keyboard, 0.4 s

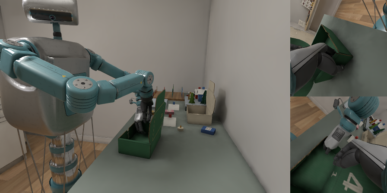R 6 295 750, -4 97 -25, 31 25 92, 0, tips 15 39 125, 21 53 126, 5 52 126. L -7 389 830, 28 96 9, 26 -16 95, 13, tips 15 -35 123, 20 -63 124, 4 -63 124. Base. Camera 412, 0 23 97, 100 -1 0

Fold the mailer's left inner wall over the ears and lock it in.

R> d21 f9 w42 k9 j1 thumb 1 6 -2 index 0 -4 -2 middle 0 -3 -1 L> x13
